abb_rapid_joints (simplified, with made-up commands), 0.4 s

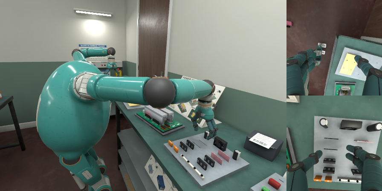R joints 80 87 -70 90 -84 74 -74, 517 -434 98, 16 2 -99, 11 -99 0, 60, tips 0 -39 146, 12 39 147, -12 38 147. L joints 109 123 -81 132 -66 94 42, 267 403 220, -1 0 -100, 99 15 -1, 105, tips 0 62 145, 12 -61 147, -12 -61 147. Torso joints 465. Base. Camera -19 -864 482, 41 86 -31, 91 -42 2
T_ROB_R: MoveAbsJ [80.1,86.9,-69.8,90.3,-84.5,74.0,-73.7], v10, fine, tool0;
T_ROB_R: g_MoveTo 60.4;
T_ROB_R: Set_thumb [0.0,-39.4,145.8];
T_ROB_R: Set_index [11.5,38.7,147.1];
T_ROB_R: Set_middle [-11.5,37.5,146.6];
T_ROB_L: MoveAbsJ [109.1,123.0,-80.6,132.4,-65.9,94.3,42.2], v10, fine, tool0;
T_ROB_L: g_MoveTo 105.2;
T_ROB_L: Set_thumb [0.0,61.7,145.4];
T_ROB_L: Set_index [11.5,-60.6,146.6];
T_ROB_L: Set_middle [-11.5,-60.6,146.7];
Set_torso [464.5];
Set_base [0.0,0.0,0.0];

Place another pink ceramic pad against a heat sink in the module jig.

T_ROB_R: MoveAbsJ [78.6,81.4,-69.5,67.1,-82.5,75.8,-94.3], v300, fine, tool0;
T_ROB_R: g_MoveTo 60.8;
T_ROB_R: Set_thumb [0.0,-38.9,145.8];
T_ROB_R: Set_index [11.5,39.3,147.1];
T_ROB_R: Set_middle [-11.5,37.9,146.6];
T_ROB_L: g_MoveTo 105.8;
T_ROB_L: Set_thumb [0.0,61.2,145.0];
T_ROB_L: Set_index [11.5,-61.0,146.5];
T_ROB_L: Set_middle [-11.5,-61.0,146.7];
